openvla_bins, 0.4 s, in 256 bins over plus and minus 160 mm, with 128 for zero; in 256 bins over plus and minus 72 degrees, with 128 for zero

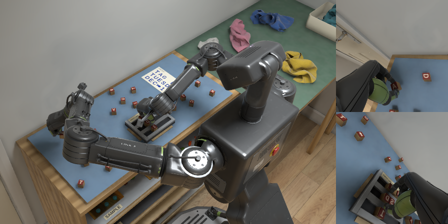R -85 30 1530, 10 54 83, -71 -55 44, 18, tips 16 24 124, 16 69 126, 7 44 66, -10 41 58, -22 41 53. L -411 79 1428, -6 68 73, 100 4 4, 7, tips 15 -30 124, 16 -59 125, 7 -44 66, -10 -41 58, -22 -40 53. Base. Camera 1203, 6 -68 -73

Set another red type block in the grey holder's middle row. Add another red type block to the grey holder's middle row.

138 115 128 126 157 158 45 127 129 128 127 127 128 127 128 132 128 127 132 128 127 131 128 127 127 128 128 128 0 128 128 128 128 128 128 128 127 126 128 127 127 128 127 127 128 128 128
